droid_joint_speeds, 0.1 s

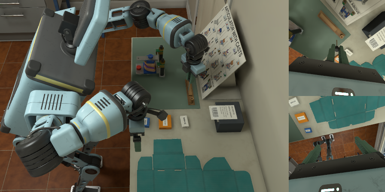R joints 26 128 28 119 132 -87 40, 375 -328 277, 0 0 -100, 0 -100 0, 110. L joints 136 5 -99 57 -74 92 -98, 613 31 153, -1 1 -100, 50 -86 -1, 13. Torso joints 342. Base. Camera 397 -911 1206, 0 63 -78, 100 -2 -1

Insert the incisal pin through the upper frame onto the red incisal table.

[-0.01, 0.00, 0.00, -0.01, 0.00, 0.00, -0.01, 0.00, 0.25, 0.78, 0.10, 1.27, 0.07, -0.01, 0.49, 0.92, 0.000, 0.000, 0.000, 0.00]
